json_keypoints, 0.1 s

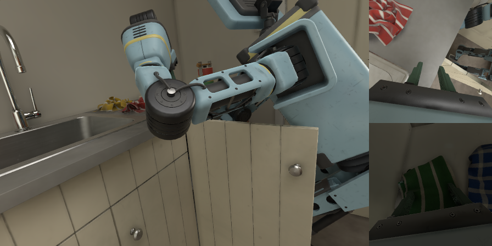R 674 65 546, 70 9 -71, 12 -99 0, 84. L 447 269 1015, 10 -47 -88, -98 -21 0, 40. Base. Camera 38 838 1064, 51 -82 -26, -86 -50 -12
{"right": {"points": [589.4, 54.5, 630.7, 667.3, 116.7, 545.9, 679.9, 13.0, 545.8]}, "left": {"points": [434.3, 325.0, 1120.3, 417.6, 262.8, 1014.7, 475.7, 275.4, 1014.9]}, "base": [0.0, 0.0, 0.000]}

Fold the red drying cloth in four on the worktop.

{"right": {"points": [589.3, 54.5, 633.7, 667.3, 116.7, 548.9, 679.9, 13.0, 548.8]}, "left": {"points": [434.5, 325.1, 1120.0, 417.8, 262.9, 1014.5, 476.0, 275.5, 1014.6]}, "base": [0.2, 0.0, 0.000]}
